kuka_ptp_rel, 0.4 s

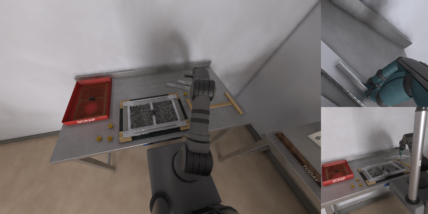R joints 19 52 -9 67 -3 25 17, 624 -262 16, 1 0 -100, 81 -59 0, 0, tips 13 33 104, 20 43 106, 5 44 104. Torso joints 522. Base. Head -12 54. Camera 11 144 629, 57 -12 -81, -20 -98 0

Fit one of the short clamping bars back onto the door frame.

PTP_REL {A1 0.08, A2 -1.47, A3 0.11, A4 -0.22, A5 0.03, A6 1.66, A7 -0.35}
SET_middle({middle_x 0.4, middle_y -0.1, middle_z -1.2})
